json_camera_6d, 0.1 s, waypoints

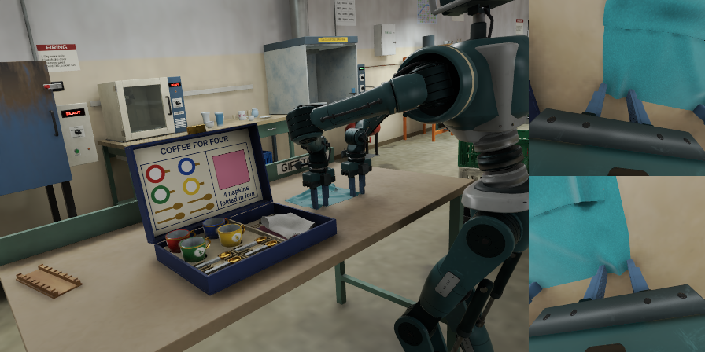R 348 60 1437, 9 97 25, 85 -20 49, 36. L 196 98 1343, 9 96 25, 82 -21 53, 36. Base. Camera 449, -10 -97 -24
{"right": {"position": [0.348, 0.060, 1.437], "rotation": [-0.521, -0.164, 0.838, 0.849, -0.204, 0.488], "gripper": 0.036}, "left": {"position": [0.196, 0.098, 1.343], "rotation": [-0.559, -0.154, 0.815, 0.824, -0.212, 0.525], "gripper": 0.036}, "base": [0.000, 0.000, 0.000]}

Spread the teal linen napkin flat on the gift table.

{"right": {"position": [0.348, 0.060, 1.438], "rotation": [-0.528, -0.161, 0.834, 0.844, -0.206, 0.495], "gripper": 0.026}, "left": {"position": [0.197, 0.099, 1.342], "rotation": [-0.559, -0.150, 0.815, 0.824, -0.207, 0.527], "gripper": 0.024}, "base": [0.000, 0.000, 0.000]}
